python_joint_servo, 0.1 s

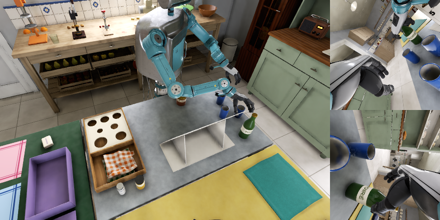R joints 49 26 -48 84 4 -54 -12, 666 -227 146, 54 -55 -64, 72 69 2, 80, tips 15 -1 124, 21 94 126, 4 94 125. L joints 53 21 -67 104 3 -73 50, 548 29 155, 37 5 -93, -88 35 -33, 32, tips 15 -23 124, 21 -71 126, 4 -70 125. Torso joints 349. Base. Camera 545 -1095 928, -29 62 -73, 90 44 2
right.servo_j([0.852, 0.459, -0.833, 1.460, 0.075, -0.945, -0.208])
right.gripper.move(0.080)
right.move_thumb(0.015, -0.001, 0.124)
right.move_index(0.021, 0.094, 0.126)
right.move_middle(0.004, 0.094, 0.125)
left.servo_j([0.925, 0.361, -1.170, 1.817, 0.053, -1.266, 0.869])
left.gripper.move(0.032)
left.move_thumb(0.015, -0.023, 0.124)
left.move_index(0.021, -0.071, 0.126)
left.move_middle(0.004, -0.070, 0.125)
torso.move(0.349)
base.move(0.000, 0.000, 0.000)

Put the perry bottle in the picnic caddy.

right.servo_j([0.859, 0.453, -0.841, 1.441, 0.051, -0.939, -0.215])
right.move_index(0.021, 0.095, 0.125)
right.move_middle(0.004, 0.095, 0.125)
